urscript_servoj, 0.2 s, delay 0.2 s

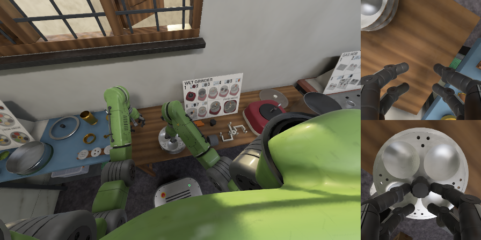R joints -20 -42 86 65 127 139 -156, 390 -83 130, 0 0 -100, 55 -84 0, 28, tips 19 -22 147, 18 22 147, -18 18 146, -18 -18 146. L joints -10 -2 55 65 106 164 44, 511 120 161, 0 0 -100, -32 95 0, 37, tips 18 26 146, 18 -27 147, -18 -27 147, -18 27 147. Torso joints 715. Base. Camera 98 -21 787, 50 -16 -85, -31 -95 0
servoj([-0.3533, -0.7416, 1.5003, 1.1341, 2.2126, 2.4301, -2.7269]) # right
rq_move(199) # right
set_thumb([0.019, -0.022, 0.147]) # right
set_index([0.018, 0.022, 0.147]) # right
set_middle([-0.018, 0.018, 0.146]) # right
set_ring([-0.018, -0.018, 0.146]) # right
servoj([-0.1758, -0.0306, 0.9595, 1.1321, 1.8445, 2.8684, 0.7736]) # left
rq_move(180) # left
set_thumb([0.018, 0.026, 0.146]) # left
set_index([0.018, -0.027, 0.147]) # left
set_middle([-0.018, -0.027, 0.147]) # left
set_ring([-0.018, 0.027, 0.147]) # left
set_torso([0.715])
set_base([0.000, 0.000, 0.0000])

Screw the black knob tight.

servoj([-0.3575, -0.7281, 1.4761, 1.1500, 2.2026, 2.4445, -2.6281]) # right
rq_move(236) # right
set_thumb([0.019, 0.011, 0.130]) # right
set_index([0.018, -0.022, 0.122]) # right
set_middle([-0.018, -0.019, 0.125]) # right
set_ring([-0.018, 0.020, 0.125]) # right
rq_move(179) # left
set_thumb([0.018, 0.027, 0.146]) # left
set_base([0.000, 0.000, 0.0001])
